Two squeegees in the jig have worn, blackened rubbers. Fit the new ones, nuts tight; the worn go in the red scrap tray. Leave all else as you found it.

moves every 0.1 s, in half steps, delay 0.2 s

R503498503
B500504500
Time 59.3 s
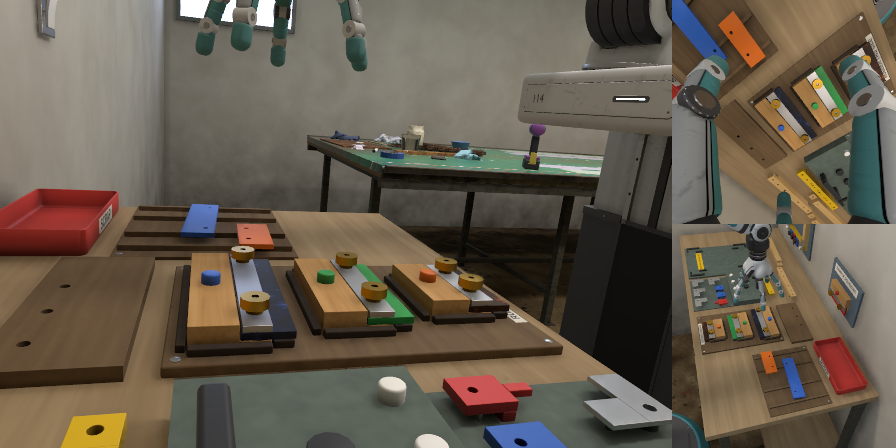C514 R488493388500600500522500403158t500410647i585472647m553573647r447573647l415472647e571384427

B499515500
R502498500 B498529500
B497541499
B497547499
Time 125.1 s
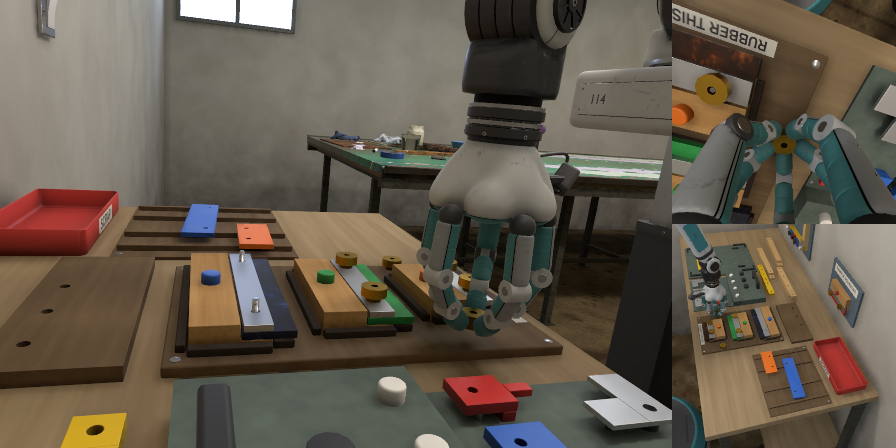C514 R535549352500600500463500407020t500482646i516494646m511514646r490514646l484495646e573395380

R503506503t500499500i500500499m499500500r500500499l500499500
Ri501500500m500500499r500500499
Rm501500500r500500499l499500500
Rt500499500i501500500m501500500r499500500
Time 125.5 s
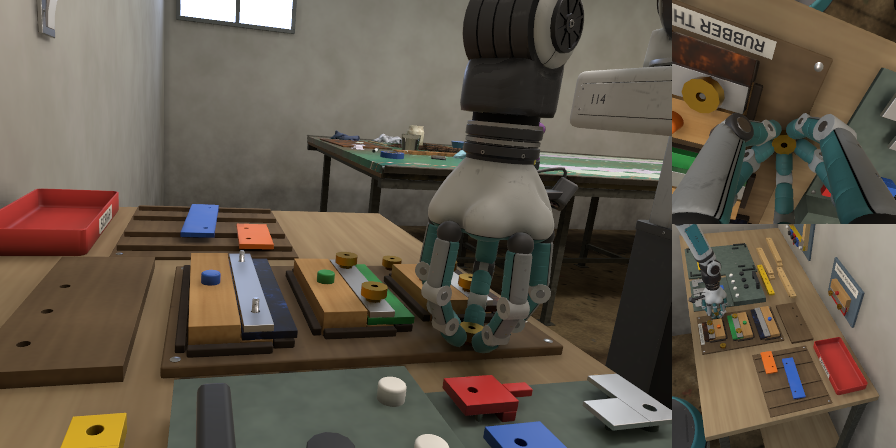C514 R536552352499600500463500407022t500481647i517494646m511515646r489515646l483494646e571397379

Rm501501499r499501500l498500499
Rt500494499i505498499m504505499r496504500l495498499
Rt500492500i508497500m506508500r495507501l492497500
Rm505506501
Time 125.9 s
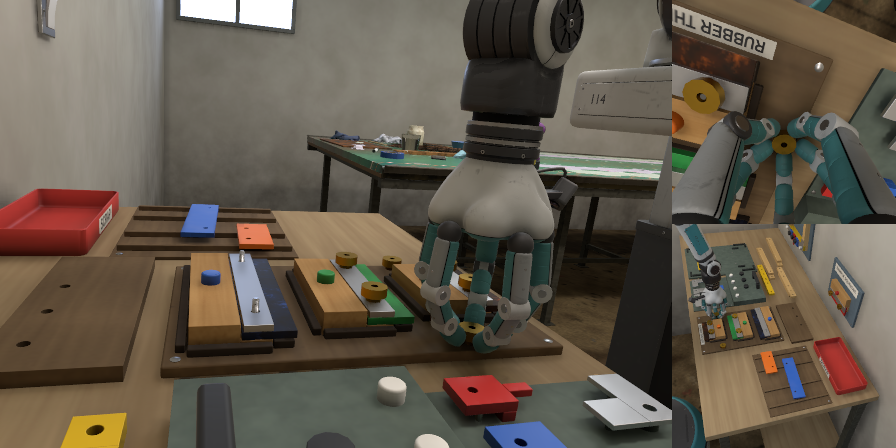C514 R536552352500600500463500407024t500479647i519494646m512516646r489516646l482494646e571397379

Rl495499501
hold
Rr499501500
hold
hold
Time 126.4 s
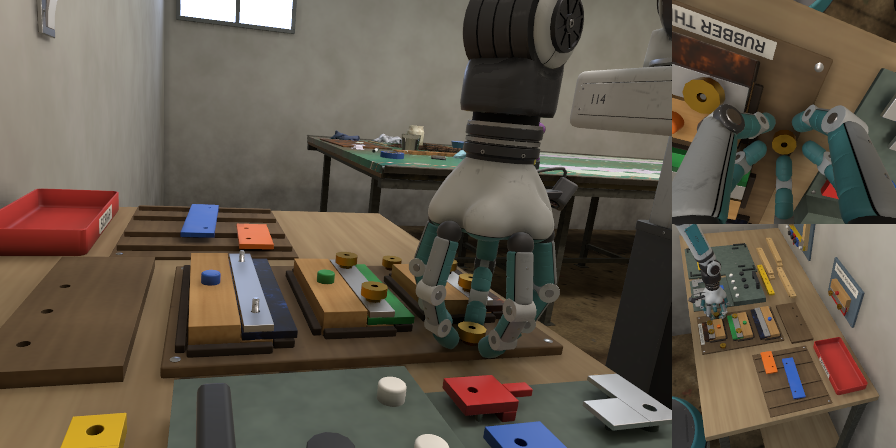C514 R536552352500600500463500407041t500472647i527491646m517523646r484523647l474491646e571397379

Rl499500500
hold
hold
R500500502
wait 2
R502496501
R502486501
R500474502
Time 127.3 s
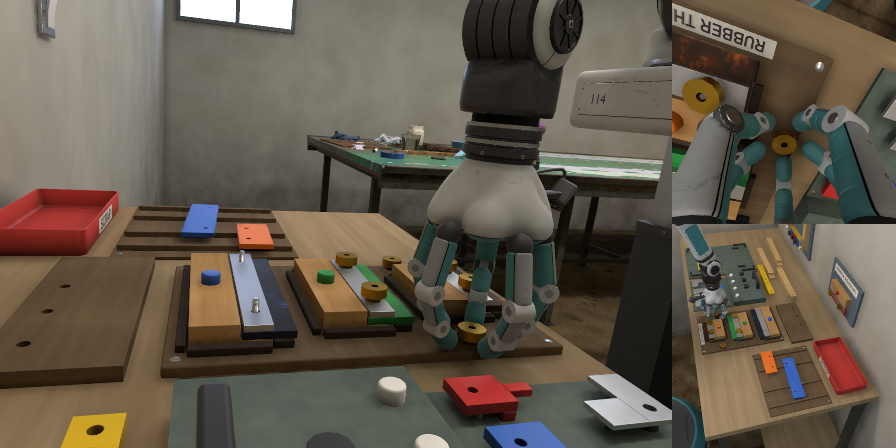C514 R536552352500600500463500407041t500472647i527491646m517523646r483523647l473491646e571397379

R500464502
R500458502
R502452501
R502452501
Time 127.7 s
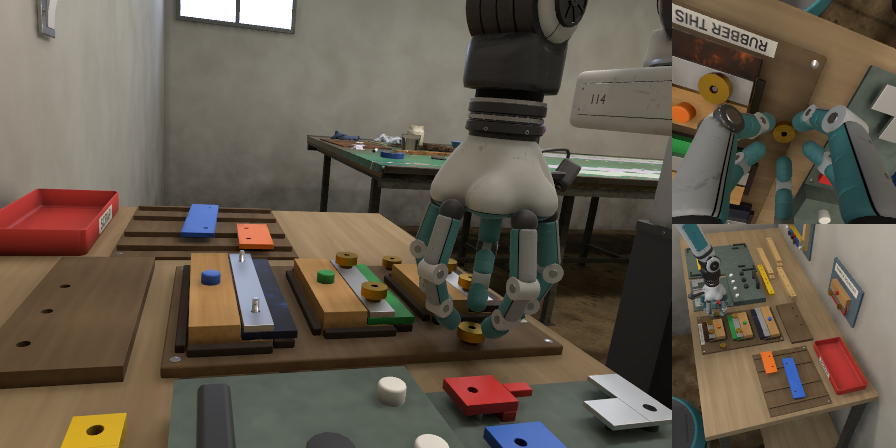C514 R536545352499600500463500407041t500472647i527491646m517523646r483523647l473491646e574393382

R503470503
R501488504
R500498502
hold
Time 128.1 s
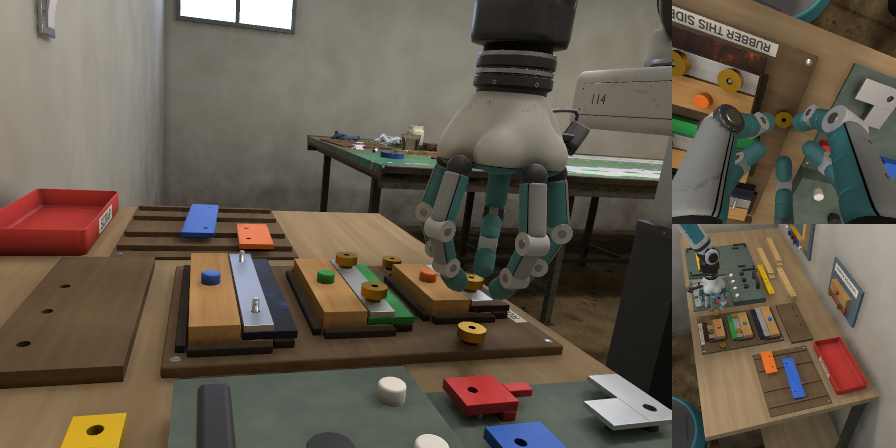C514 R536539352499600500463500407041t500472647i527491646m517523646r483523647l473491646e578389385

Rt500499500i501500501l499500501
Rt500491503i512497504m505508503r495507503l488496504
Rt500471506i536489506m517524506r483523506l462487505
Rt500455503i562480497m526537503r471539503l440480497
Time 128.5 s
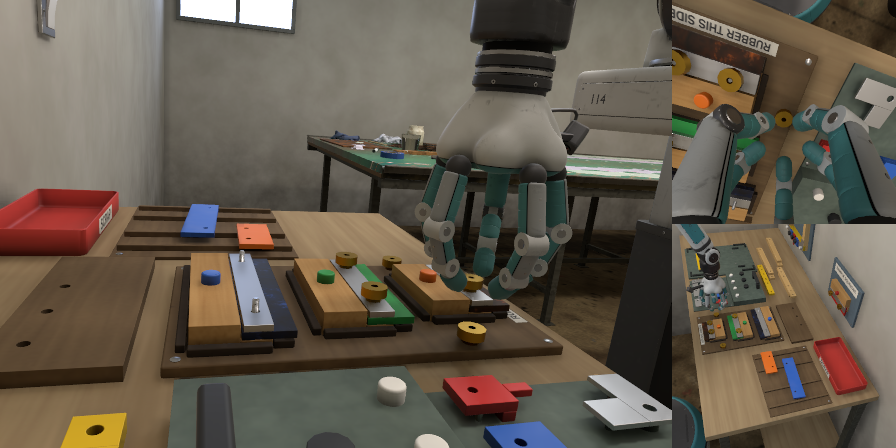C514 R536539352500600500463500407044t500470647i529490648m518524647r483524647l470491648e578389385

Rt500450497i566478485m530541497r470542497l434478484
Rt500465494m522530494r478530494l455485483
Rt500481495i524492486m512517495l477493488
Ri513496491l487496491
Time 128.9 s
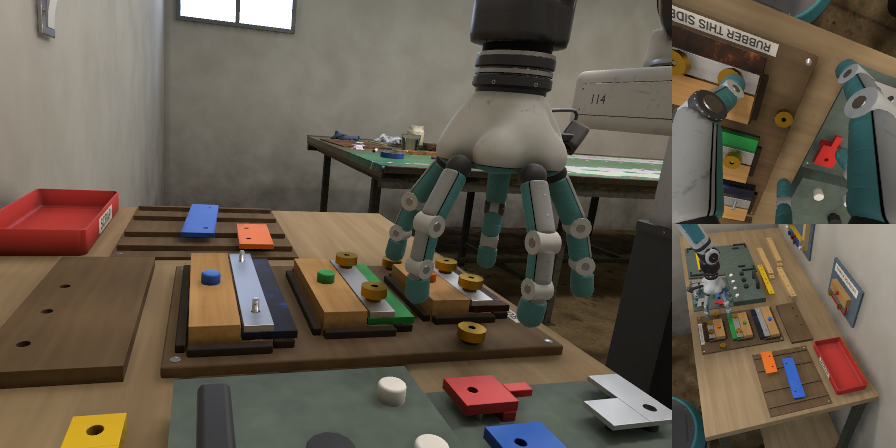C514 R536539352500600500463500407150t500416649i597468641m548566649r451567649l403468641e578389385

Ri510497492r499502499l491497493
Rt500501500i507498494l493498494
R499498502500502500500t500504500m499499500r501499500
R487498505500508500500t500507500m497496500r503496500
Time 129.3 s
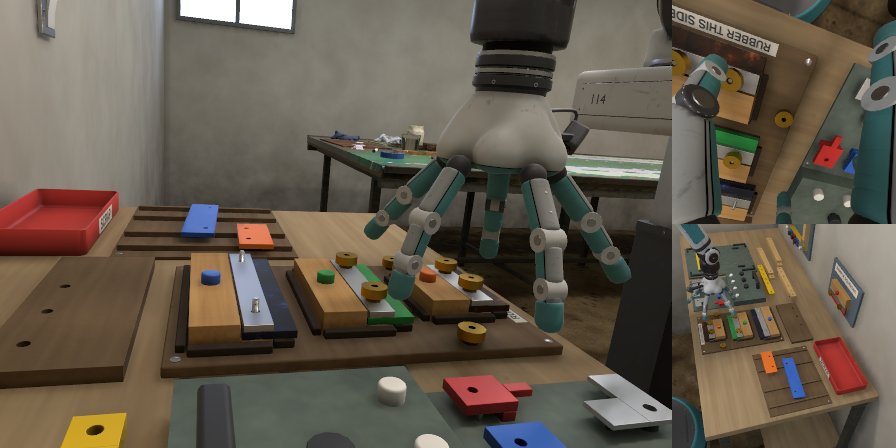C514 R536539352500600500463500407158t500409646i611464631m553573647r447573647l389464631e578389385

R473498508498514500500t500509500m495493500r505493500
R460498512498520500500t500510500m494492500r506492500
R452498514500524502500t500510500m494491500r506492500
R444500515500528502500t500507500m494491500r506492500
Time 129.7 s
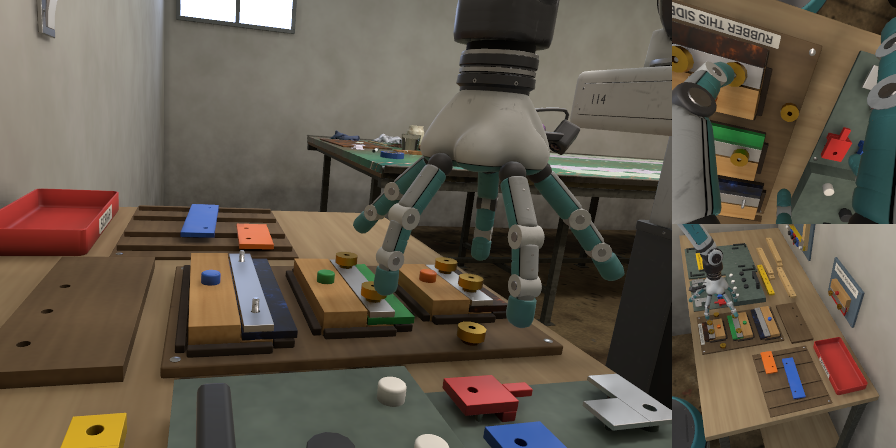C514 R530539353500600499454499411146t500420647i612463629m547566647r452566647l388464629e576390386

R438500515499530502500t500505500m494491500r506491500
R432498516499532502500t500505500m493491500r506491500
R432498516499534502500t500506500m494492500r506491500
R430500517499534502500t500507500m497497500r502497500
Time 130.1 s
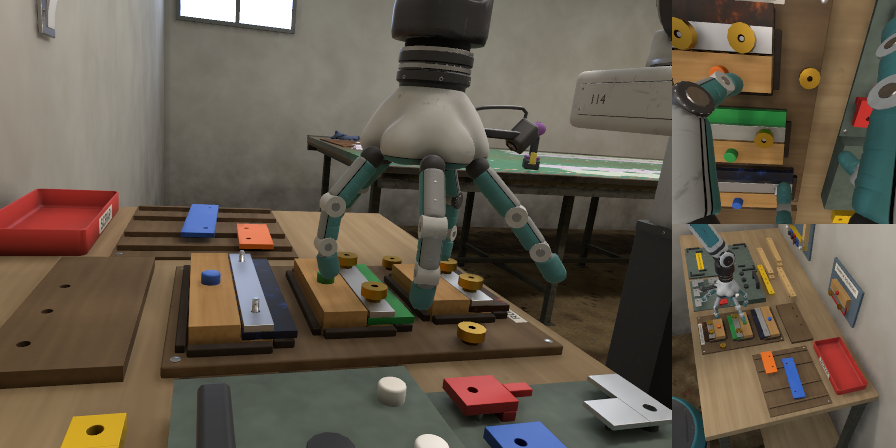C514 R518539356498600499438499422126t500427647i612463629m541556647r459557647l388464629e571393387

R430500519499534502500t500508500m498497500r503497500
R430498517499534502500t500497500r501499500
R432498516499534502500t500501500i498501502m496494499r504494499l502501502
R432500518499534502500t500499500i501500500m499499500r501499500l500500499
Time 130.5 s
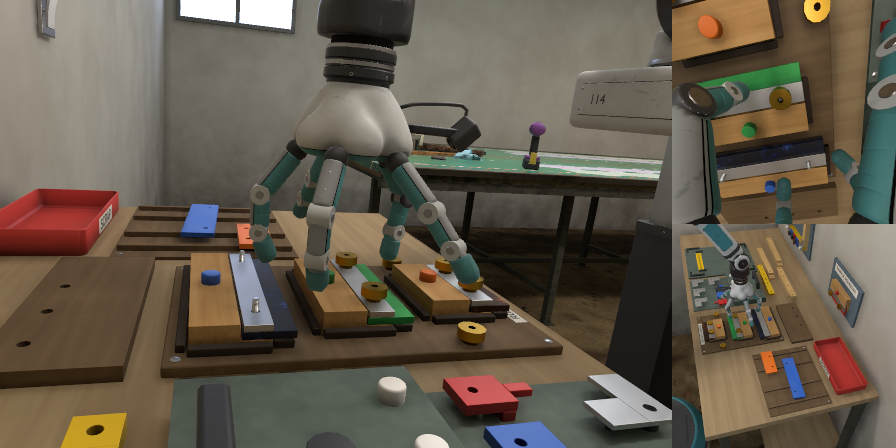C514 R503539359497600499420497440111t500436647i612463629m537551647r463551647l388464629e564397388

R436500515499532502500t500505500
R442498514499530502500t500505500i500499500m499499500r501499500l499499499
R450498514498526500500t500509500i497501503m496495500r504494500l501500501
R458498512498520500500t500501500i500500499m501501500r499500500l499500500
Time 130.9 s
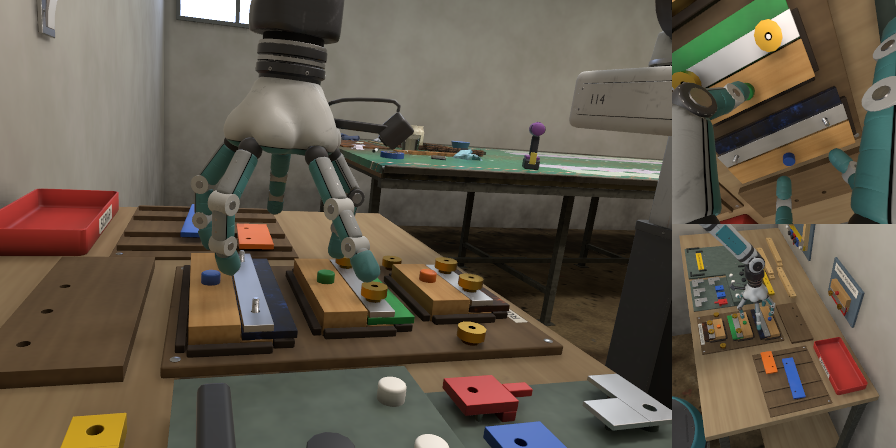C514 R488539362496600499408496462107t500436647i613464629m535549647r465549647l388464629e557403390

R469498509499514502500t500499500r498502500
R485498506499508502500i502499498
R497498503i504499496
Ri504499496
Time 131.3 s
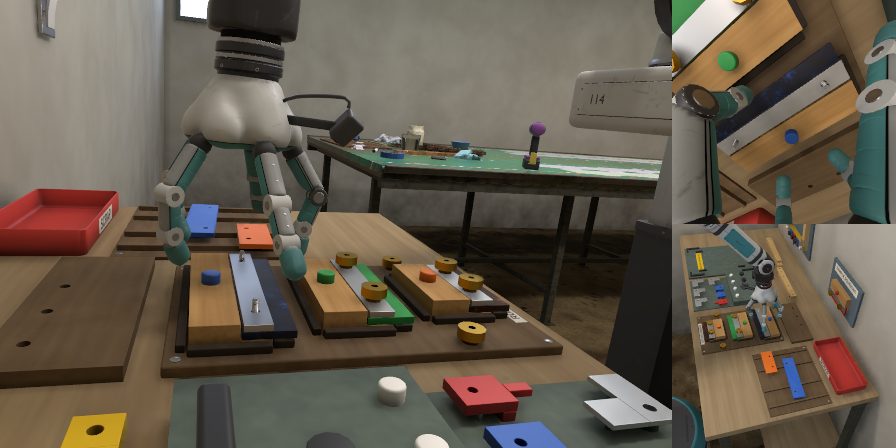C514 R480539364495600498403495475104t500439647i609464632m535548647r465548647l387463629e553407391

hold
R500500502i503499497
R500512502
R502526501
R502534501502500500500
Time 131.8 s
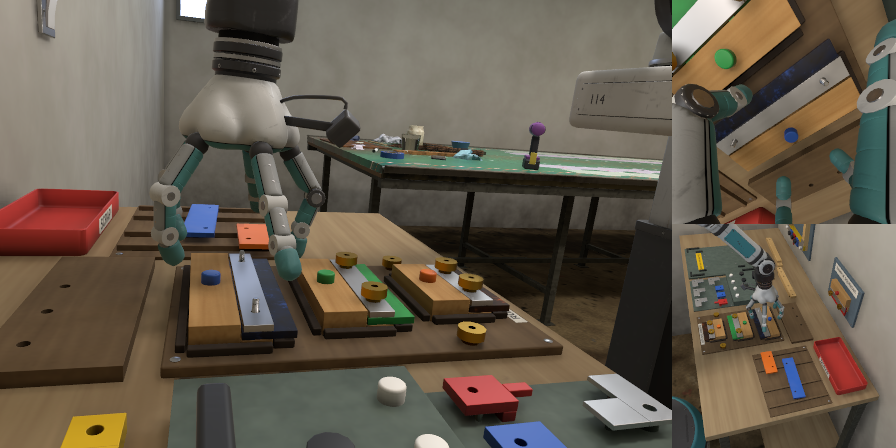C514 R479541364495600498403495476106t500439647i611464631m536549647r464549647l387464629e553408391

R502534501
R502530501
R503526503
R501514504
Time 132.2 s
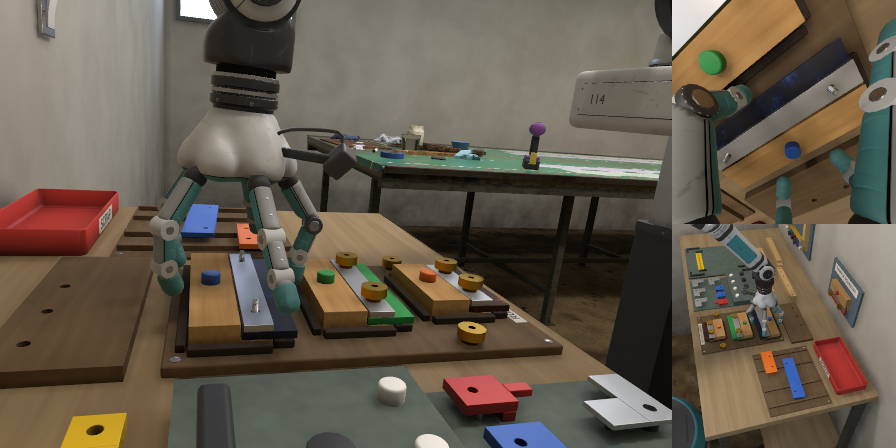C514 R480547364496600499403496476106t500439647i612464630m536549647r464549647l387464629e550412390

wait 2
R502498501t500501500i501500499m499499500r501499500
Rt500505500m497496500r503496500
Rt500508500m495493500r505493500
Rt500511500i502499498m494491500r507491500
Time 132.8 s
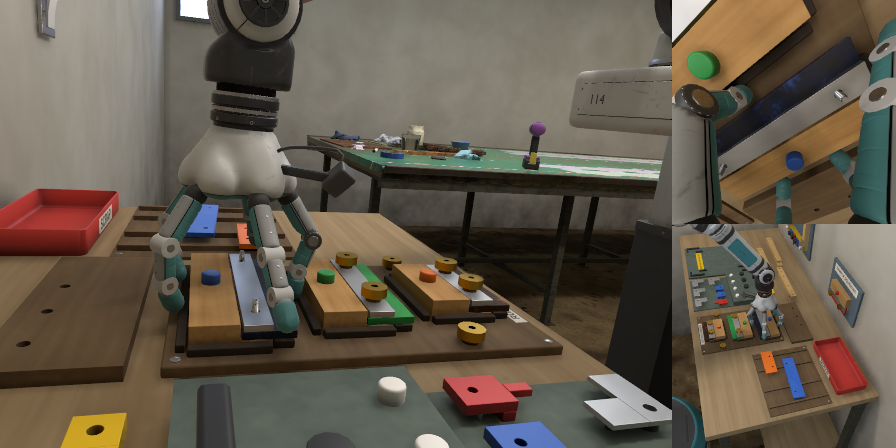C514 R480550364495600499403495476105t500439647i611464631m535549647r464549647l387464629e549414390

Rt500502500i502499498m499498500r502498500
Rt500505499i500500499m498497499r503496499l502500502
Rt500510498i497501503m495493499r504493499l505501505
Rt500513497i494502505m493491498r506490498l507502506
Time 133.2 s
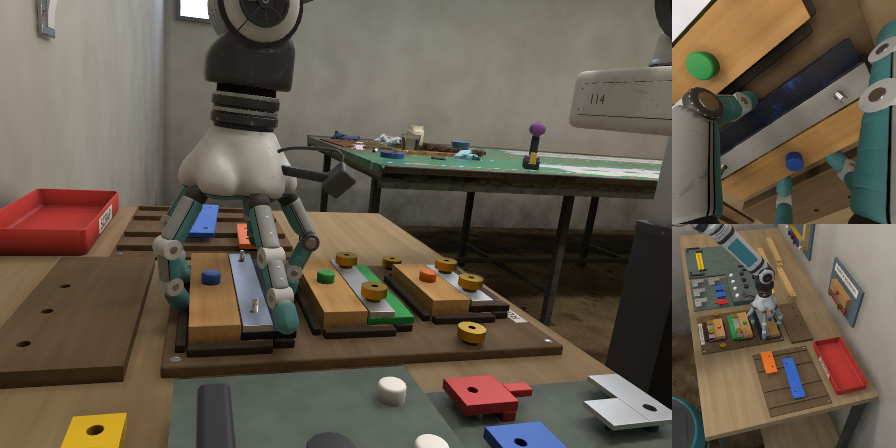C514 R480550364495600499403495476093t500446647i611464631m532544647r468544647l387464629e549414390

Ri494502505l508503507
Rt500515497i494502505m493489498r507488498l507502505
Ri494502504m494488498l504501503
Ri496501503r507488498l503501502
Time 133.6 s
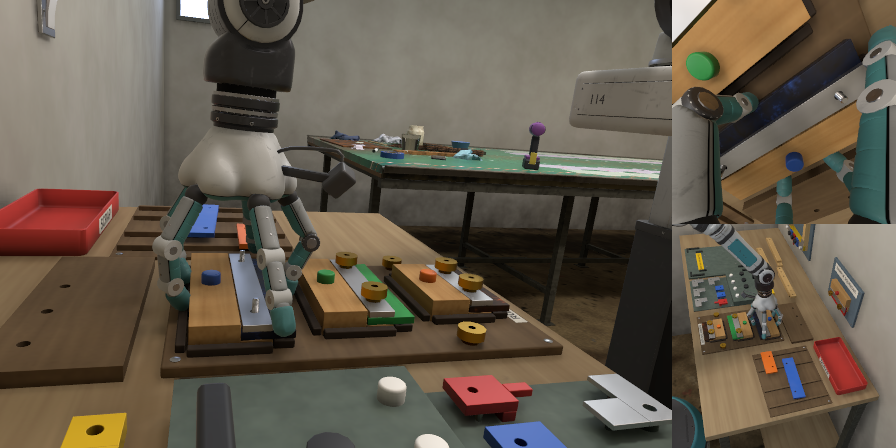C514 R480550364496600499403495476090t500447646i606466636m530543646r469543646l395466636e549414390

Rm495489498l504502503
Rr506488498l503501502
Rl504501502
Rm495488498l503501502
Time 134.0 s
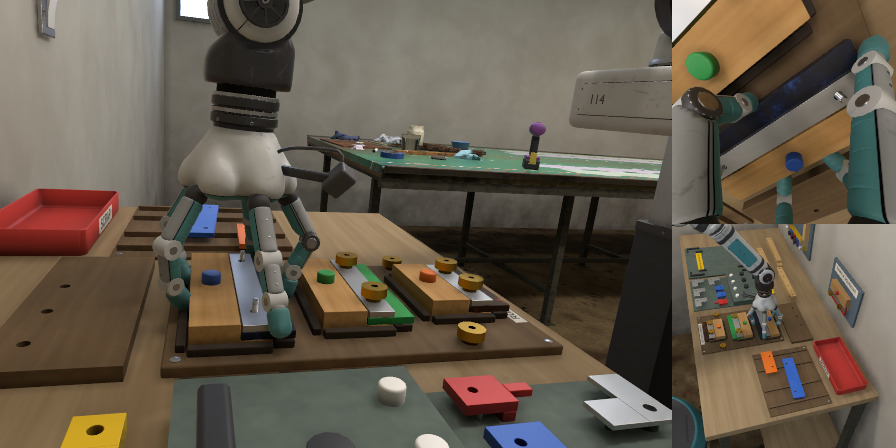C514 R480550364496600499403496476089t500447646i601467639m529543646r470543646l400467639e549414390

Rr505488498l504502503
Rm496488498l506502504
Rl504502503
Ri498501501r505487498l502501502
hold
Rr504487498l501501501
Ri496502503
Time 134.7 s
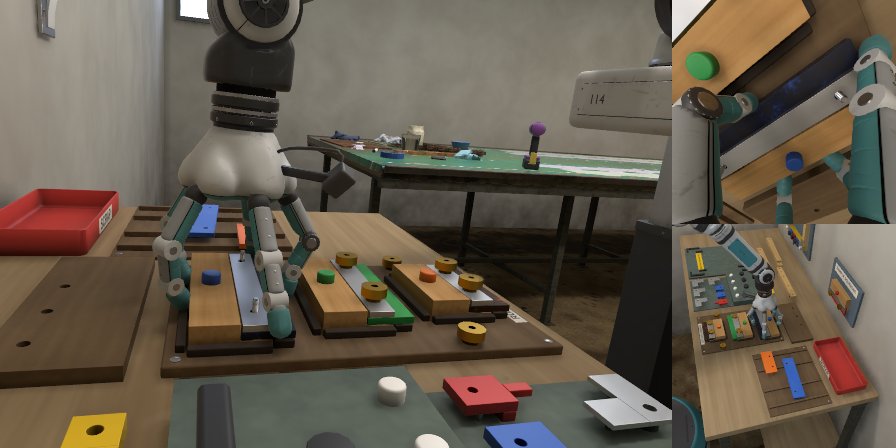C514 R480550364496600499403496476089t500447646i601467639m530542646r470543646l399467639e549414390

Ri494502504m496488498
Ri495502503
Ri497501502
Ri496502502m497488498
Ri495502503
hold
Ri494502504m497487498
hold
